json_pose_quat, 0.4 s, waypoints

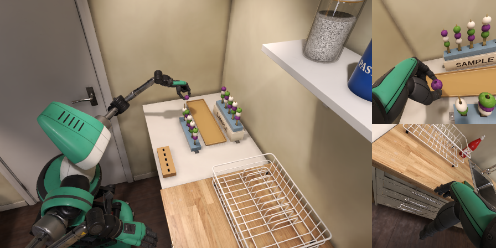R 401 -356 93, 0 0 -100, 100 0 0, 96, tips 15 -12 123, 21 106 124, 4 106 125, -13 107 122, -28 104 102. L 651 463 140, 36 -17 -92, -83 -50 -23, 13, tips 15 -27 124, 15 -64 126, 6 -45 65, -10 -42 58, -22 -41 53. Base. Camera 541 -723 988, 7 74 -67, 100 -9 0
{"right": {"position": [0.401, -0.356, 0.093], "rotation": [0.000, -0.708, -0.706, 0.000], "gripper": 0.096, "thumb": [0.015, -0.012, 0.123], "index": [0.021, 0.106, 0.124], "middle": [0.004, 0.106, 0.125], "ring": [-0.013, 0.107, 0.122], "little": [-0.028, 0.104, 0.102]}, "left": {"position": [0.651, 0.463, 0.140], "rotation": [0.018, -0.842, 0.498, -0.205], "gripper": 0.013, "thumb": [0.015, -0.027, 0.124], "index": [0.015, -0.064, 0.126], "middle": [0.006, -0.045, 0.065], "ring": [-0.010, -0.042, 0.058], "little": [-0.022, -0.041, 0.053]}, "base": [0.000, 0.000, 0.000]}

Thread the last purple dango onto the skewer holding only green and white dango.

{"left": {"position": [0.631, 0.437, 0.159], "rotation": [0.003, -0.818, 0.538, -0.203], "gripper": 0.000, "thumb": [0.016, -0.032, 0.123], "index": [0.016, -0.057, 0.124], "little": [-0.021, -0.041, 0.052]}}
